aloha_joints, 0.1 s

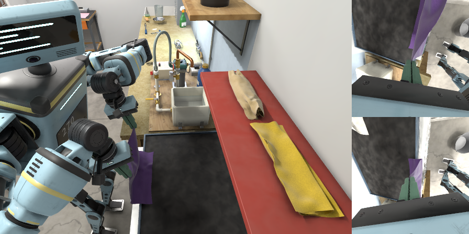R joints 106 63 -68 127 -88 95 -47, 406 -259 184, 28 11 -95, -89 -34 -30, 2. L joints 121 5 -83 107 90 -99 20, 372 -43 186, 30 4 -95, -94 -14 -31, 1. Torso joints 485. Base. Camera 590 -599 746, -6 74 -67, 100 9 0
[2.103, 0.090, -1.452, 1.871, 1.575, -1.735, 0.353, 0.01, 1.858, 1.099, -1.192, 2.221, -1.530, 1.662, -0.813, 0.02, 0.485, 0.000, 0.000, 0.000]

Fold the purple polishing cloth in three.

[2.104, 0.094, -1.473, 1.850, 1.535, -1.732, 0.321, 0.00, 1.841, 1.086, -1.194, 2.194, -1.575, 1.631, -0.832, 0.00, 0.485, 0.000, 0.000, 0.000]
